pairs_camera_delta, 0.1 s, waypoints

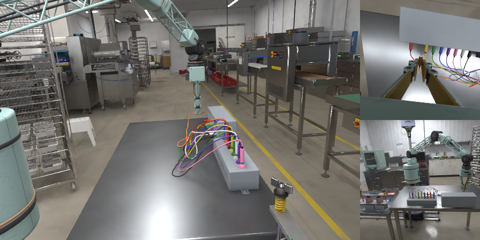R 98 -57 1423, 5 97 25, 3 25 -97, 12. Base. Camera 473, -6 -96 -27

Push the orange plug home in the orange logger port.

position x=+10 y=+44 z=+17 rotation rx=+1.2 ry=+0.2 rz=-0.7 grip=-12 | base forward=+0 left=+0 turn_left=+0.0
